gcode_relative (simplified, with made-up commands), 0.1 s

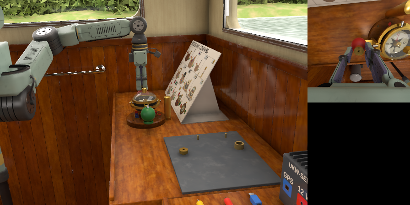R 682 265 940, 0 0 -100, -22 -98 0, 35. Base. Camera 437 -937 1266, 22 92 -32, 97 -25 -4

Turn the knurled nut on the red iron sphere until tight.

G91 G1 X-0.1 Y0.6 Z-0.7 A0.1 B0.0 C11.4 S34.8
